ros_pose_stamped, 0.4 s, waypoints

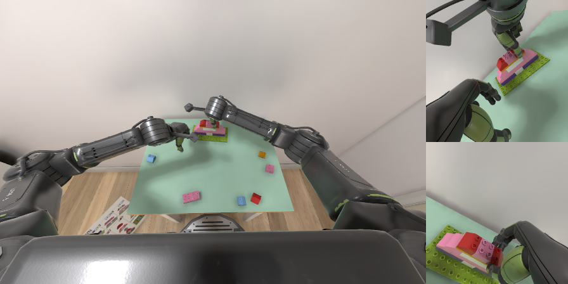R 562 -18 834, 3 1 -100, 99 -16 3, 26, tips 14 25 124, 24 65 125, 6 66 124, -10 43 56, -22 42 51. L 441 119 846, 0 -1 -100, -98 18 0, 55, tips 15 -12 124, 24 -81 125, 7 -81 125, -10 -41 67, -21 -39 60. Base. Head -1 55. Camera 92 0 1346, 57 -1 -82, -2 -100 0
right_pose: {position: {x: 0.5622, y: -0.0178, z: 0.8336}, orientation: {x: 0.762, y: 0.647, z: 0.015, w: 0.008}}
right_gripper: {position: 0.0258}
right_thumb: {thumb_x: 0.0139, thumb_y: 0.0249, thumb_z: 0.1239}
right_index: {index_x: 0.0237, index_y: 0.0652, index_z: 0.1251}
right_middle: {middle_x: 0.0061, middle_y: 0.0663, middle_z: 0.1236}
right_ring: {ring_x: -0.0101, ring_y: 0.0426, ring_z: 0.0559}
right_little: {little_x: -0.0217, little_y: 0.0418, little_z: 0.0507}
left_pose: {position: {x: 0.4414, y: 0.1191, z: 0.8461}, orientation: {x: 0.641, y: -0.768, z: 0.002, w: 0.002}}
left_gripper: {position: 0.0546}
left_thumb: {thumb_x: 0.0153, thumb_y: -0.0118, thumb_z: 0.1244}
left_index: {index_x: 0.0235, index_y: -0.0814, index_z: 0.1252}
left_middle: {middle_x: 0.0067, middle_y: -0.0814, middle_z: 0.1255}
left_ring: {ring_x: -0.0097, ring_y: -0.0405, ring_z: 0.0665}
left_little: {little_x: -0.0211, little_y: -0.0387, little_z: 0.0598}
base: {forward: 0.0000, left: 0.0000, turn_left: 0.000}
head: {pan: -0.016, tilt: 0.960}

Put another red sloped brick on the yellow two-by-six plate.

right_pose: {position: {x: 0.5622, y: -0.0171, z: 0.8371}, orientation: {x: 0.762, y: 0.647, z: 0.015, w: 0.008}}
right_gripper: {position: 0.0107}
right_thumb: {thumb_x: 0.0170, thumb_y: 0.0520, thumb_z: 0.1159}
right_index: {index_x: 0.0217, index_y: 0.0532, index_z: 0.1214}
right_middle: {middle_x: 0.0058, middle_y: 0.0567, middle_z: 0.1208}
right_ring: {ring_x: -0.0105, ring_y: 0.0421, ring_z: 0.0557}
right_little: {little_x: -0.0212, little_y: 0.0418, little_z: 0.0506}
left_pose: {position: {x: 0.4422, y: 0.1193, z: 0.8459}, orientation: {x: 0.641, y: -0.768, z: 0.002, w: 0.002}}
left_gripper: {position: 0.0548}
left_thumb: {thumb_x: 0.0153, thumb_y: -0.0112, thumb_z: 0.1244}
left_index: {index_x: 0.0234, index_y: -0.0813, index_z: 0.1250}
left_middle: {middle_x: 0.0067, middle_y: -0.0817, middle_z: 0.1254}
left_ring: {ring_x: -0.0098, ring_y: -0.0406, ring_z: 0.0659}
left_little: {little_x: -0.0208, little_y: -0.0386, little_z: 0.0599}
head: {pan: -0.019, tilt: 0.958}
